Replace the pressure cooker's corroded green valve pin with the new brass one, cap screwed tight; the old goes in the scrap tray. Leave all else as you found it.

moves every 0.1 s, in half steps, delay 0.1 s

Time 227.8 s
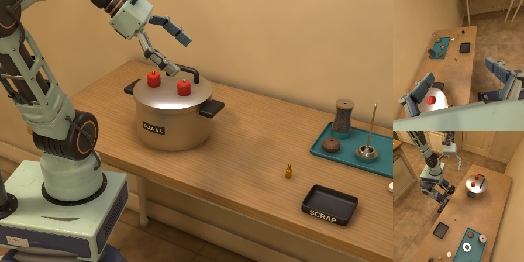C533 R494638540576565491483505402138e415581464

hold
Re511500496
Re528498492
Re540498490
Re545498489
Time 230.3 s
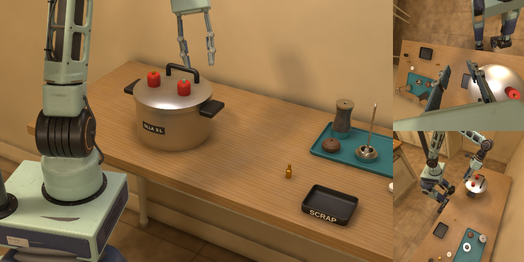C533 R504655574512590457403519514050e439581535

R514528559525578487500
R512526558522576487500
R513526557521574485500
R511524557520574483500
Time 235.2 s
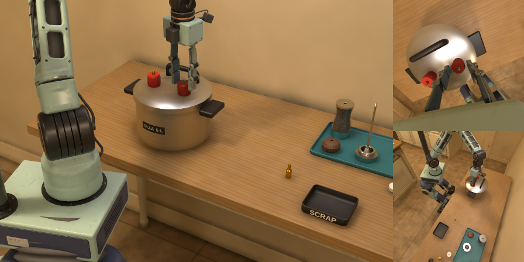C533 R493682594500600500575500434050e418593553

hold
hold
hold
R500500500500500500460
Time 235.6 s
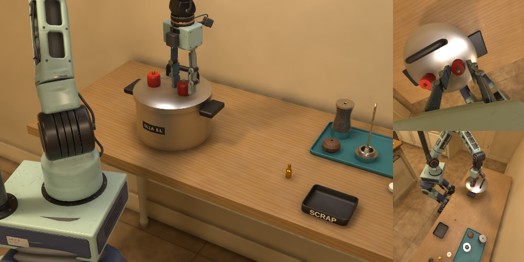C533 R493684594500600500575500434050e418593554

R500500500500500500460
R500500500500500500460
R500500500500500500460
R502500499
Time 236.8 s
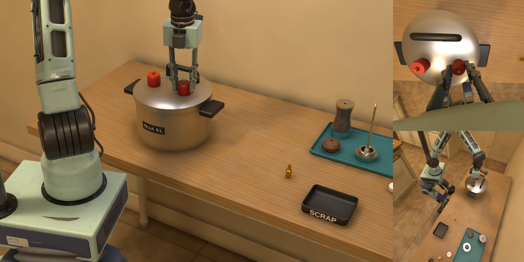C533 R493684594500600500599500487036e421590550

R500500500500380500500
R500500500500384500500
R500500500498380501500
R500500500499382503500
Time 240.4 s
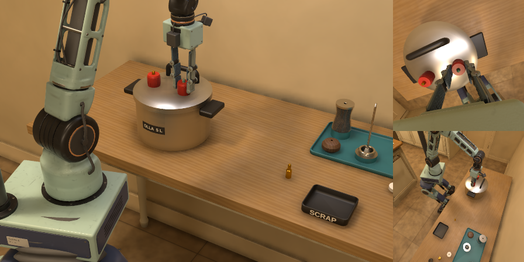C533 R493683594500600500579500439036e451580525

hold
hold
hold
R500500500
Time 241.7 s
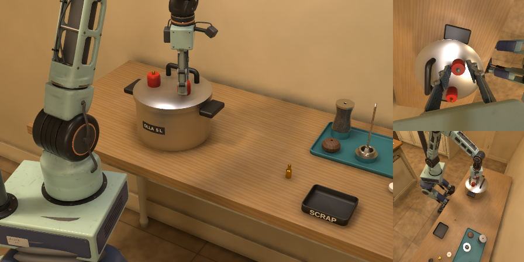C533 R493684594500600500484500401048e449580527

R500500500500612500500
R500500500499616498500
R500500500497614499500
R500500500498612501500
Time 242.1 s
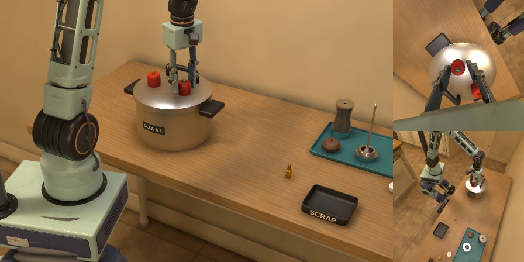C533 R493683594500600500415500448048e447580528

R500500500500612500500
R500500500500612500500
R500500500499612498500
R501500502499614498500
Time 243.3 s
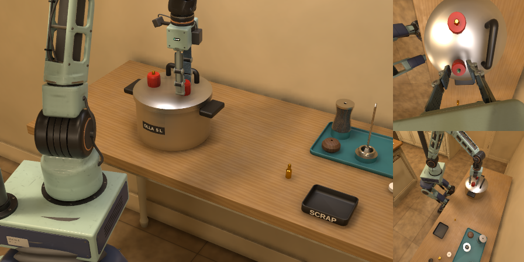C533 R493683595500600500539500592048e440580533

R500500500500614500500
R500500500500612500500
R500500500500612500500
R500500500499612498500
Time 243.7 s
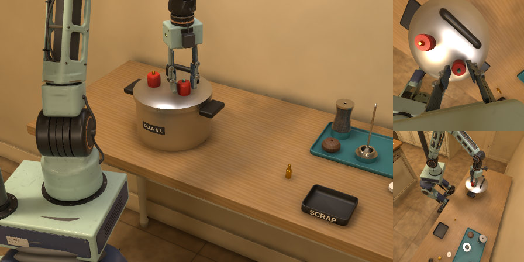C533 R493683595500600500595500531048e437581535

R500500500499614498500
R500500500500612500500
R500500500500590500500e476510522
R500500500500546500500
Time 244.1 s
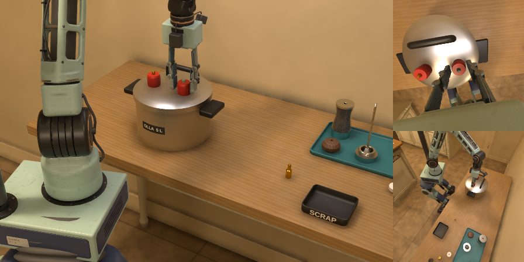C533 R493683594500600500587500450048e433582538

hold
hold
hold
hold
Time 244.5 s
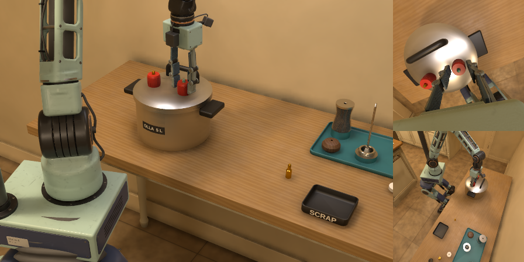C533 R493683594500600500575500433048e431583540

R500500500500498500460
R500500500500500500460
R500500500500500500460
R500500500500500500460
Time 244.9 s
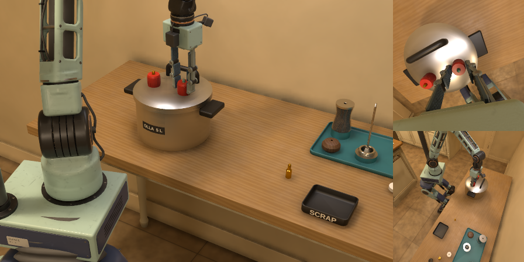C533 R493683594500600500575500433037e431583540

R500500500500500500490
R500500500500500500490
R500500500500474500490
R500500500500430500500
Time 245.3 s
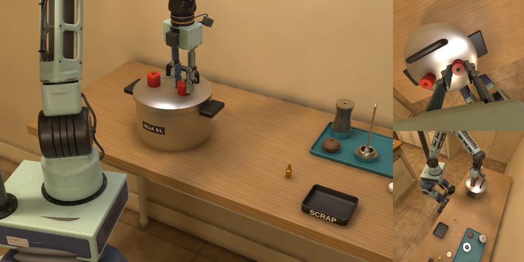C533 R493683594500600500576500435036e431583539

R500500500500398500500
R500500500500390500500
R500500500500388500500
R498500501500386500500
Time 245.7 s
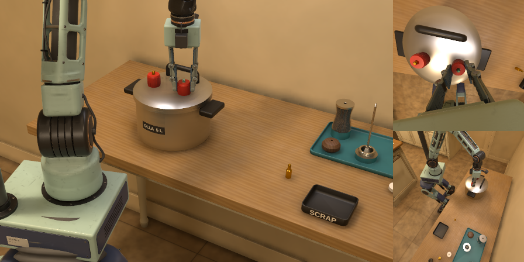C533 R493683594500600500600500504036e435582537

R498500501501388502500
R498500501501386502500
R498500501500384500500
R498500501498388501500
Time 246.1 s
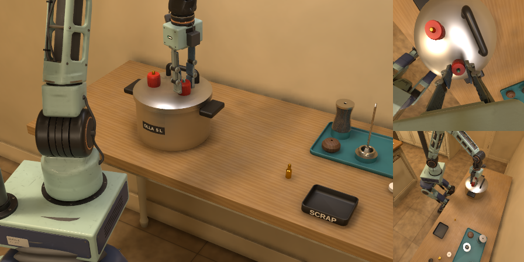C533 R493683594500600500564499577036e438581534

R498500501499386503500
R498500501501388502500
R498498501499388503500
R498498501499388503500
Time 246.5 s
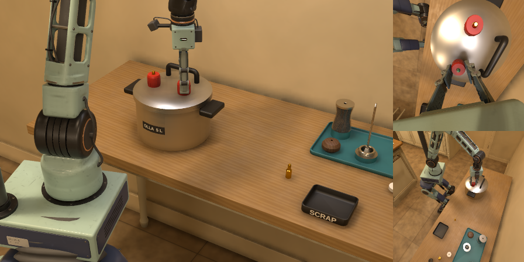C533 R493683595501600500484500599036e441580531

R499498498501388502500
R499498498501386502500
R499498498501386502500
R499498498501386502500
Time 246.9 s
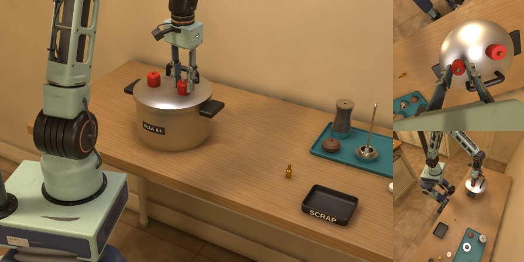C533 R493683595500600500415500553036e444580530

R499498498501388502500
R499498498501386502500
R499498498501388502500
R500498500499388503500
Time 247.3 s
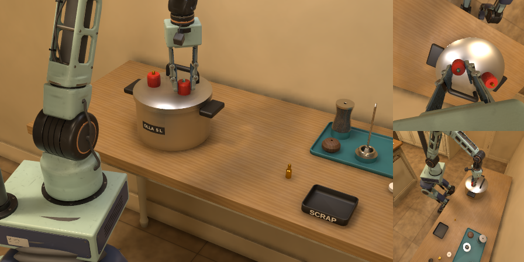C533 R493683595501600500404501473036e446580528

R500498500499386503500
R502498499501386502500
R502498499499388503500
R502498499499388503500
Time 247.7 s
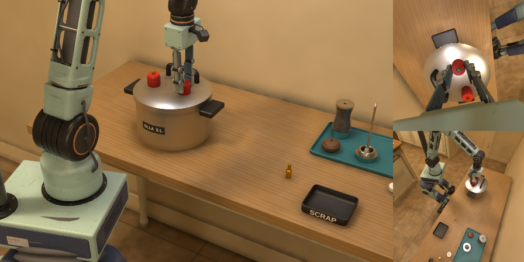C533 R493683595500600500457501410036e448579527

R502498499500386500500
R500498500500384500500
R500498500500384500500
R500496500500386500500
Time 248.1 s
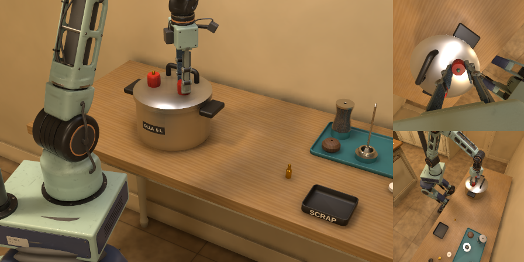C533 R493683594500600500539500408036e450580525

R501496502500412500500
R501496502501458502500
hold
hold
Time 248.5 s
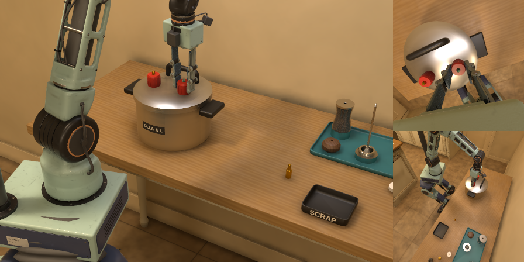C533 R493683594500600500579500439036e452580525

hold
R501496502500500500512
hold
hold
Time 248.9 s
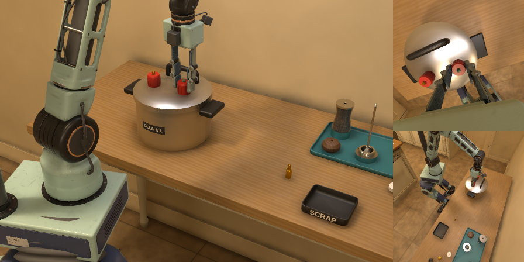C533 R493682595500600500579500439042e452580525

R499502498
R499502498500526500500
R499502498500570500500
R499500498500602500500
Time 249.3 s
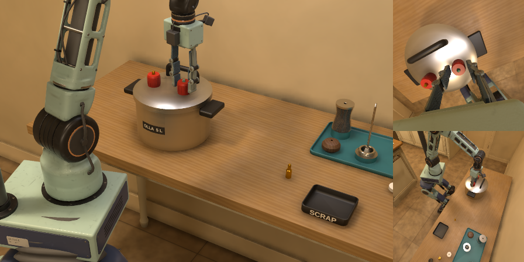C533 R493683595500600500570500428048e452580525

R500500500500612500500
R500500500499614498500
R500500500497616499500
R500500500500614500500
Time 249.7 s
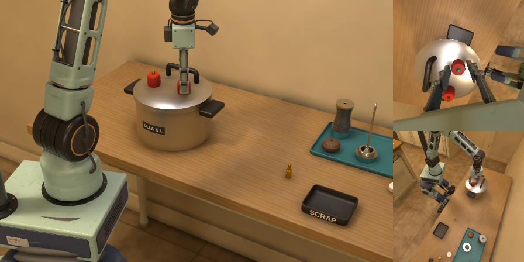C533 R493683594500600500494500400048e450580526

R501500502500614500500
R500500500500612500500
R500500500497612499500
R500500500497614499500
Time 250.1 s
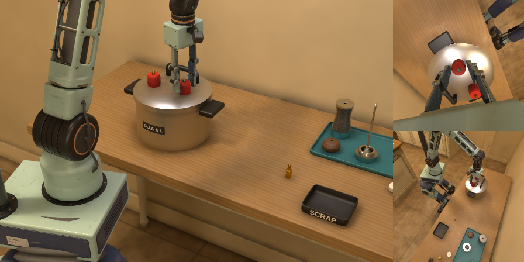C533 R493683594500600500422500438048e448580527

R500500500500616500500
R500500500500616500500
R500500500499614498500
R500500500499614498500
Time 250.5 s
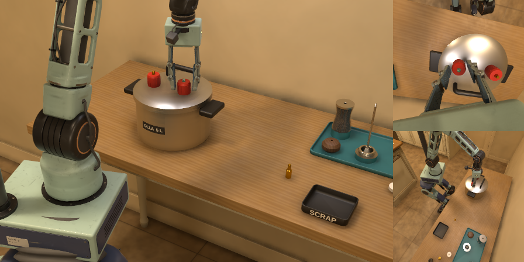C533 R493683594500600500402500519048e446580528

R500500500500612500500
R500500500500612500500
R500500500500614500500
R500500500500612500500
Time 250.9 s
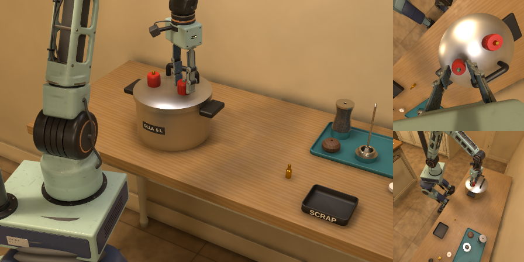C533 R493683595500600500449500586048e444580530

R500500500500612500500
R500500500498614501500
R500500500498612501500
R500500500499612498500
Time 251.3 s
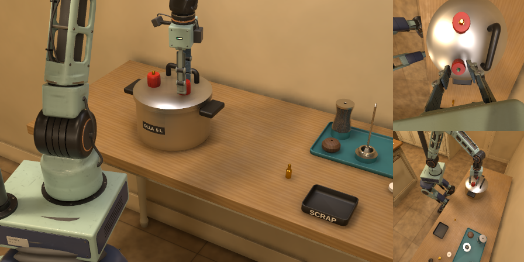C533 R493683594500600500531500595048e442580532

R500500500499612498500
R500500500499614498500
R500500500500614500500
R500500500500614500500
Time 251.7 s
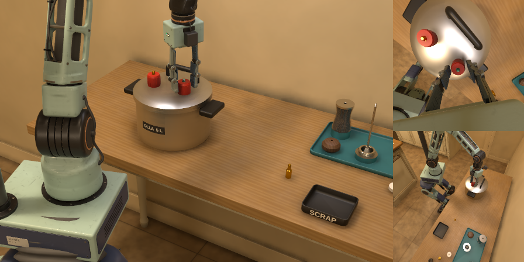C533 R493683594500600500592500540048e439581534

R500500500499612498500
R500500500499614498500e478506518
R500500500500614500500
R502500499500588500500
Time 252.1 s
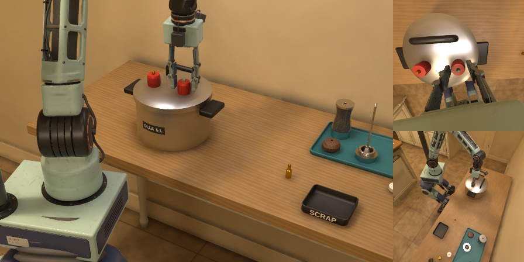C533 R493683594500600500591500459048e435582536

R502500499500544500500
hold
hold
hold
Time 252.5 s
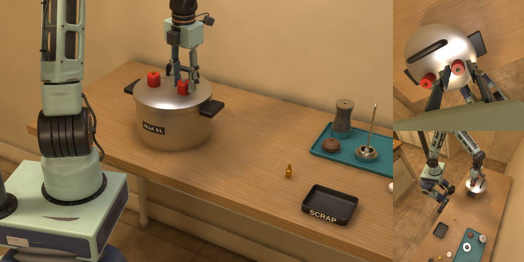C533 R493683594500600500575501433048e433582538

R500500500499500498460
R500500500500500500460
R500500500500500500460
R502500499500500500462
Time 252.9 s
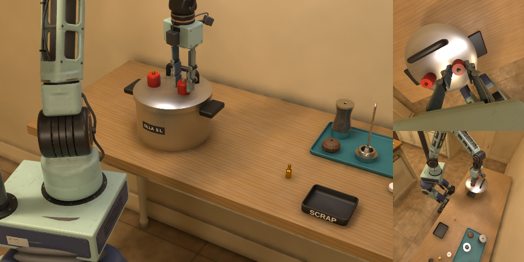C533 R493683595500600500575500434037e433582538

hold
hold
R502500499500474500500
R502500499500430500500
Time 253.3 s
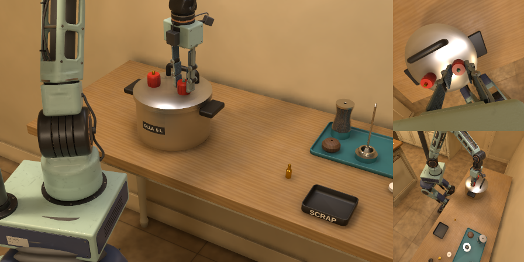C533 R493683595500600500576500435036e433582538

R502500499500398500500
R502500499500388500500
R502500499500384500500
R502500499500386500500
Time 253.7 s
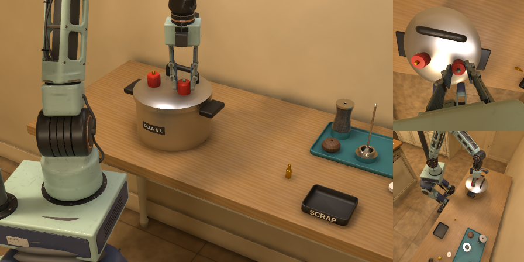C533 R493683595500600500600500503036e436581536

R502500499500386500500
R502500499501386502500
R503500498501386502500
R503500498501384502500
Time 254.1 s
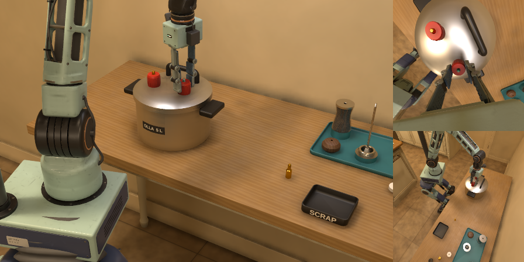C533 R493682595500600500563500577036e439580533

R502500499500388500500
R502500499500386500500
R502500499500386500500
R502500499500384500500
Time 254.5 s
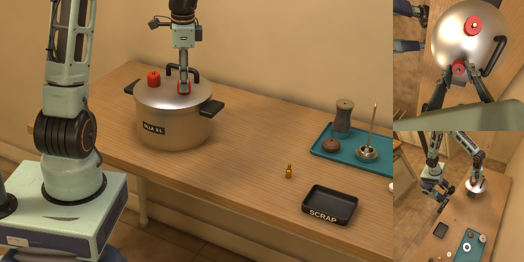C533 R493682594500600500484500599036e442580531

R502500499500386500500
R502500499500388500500
R502500499501388502500
R502500499501388502500
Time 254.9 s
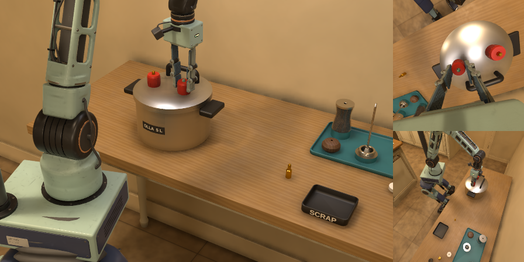C533 R493682594500600500416500554036e444580529

R502500499501386502500
R502500499501386502500
R502500499501386502500
R502500499501386502500
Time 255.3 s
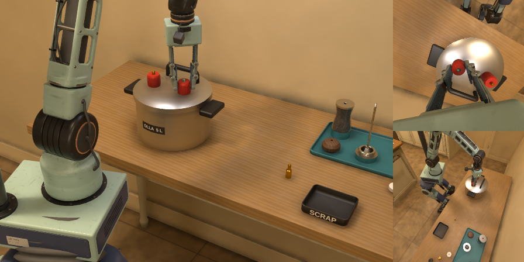C533 R493682594501600500404501472036e446579528

R502500499501386502500
R500500500499384503500
R500500500498388501500
R500500500500388500500
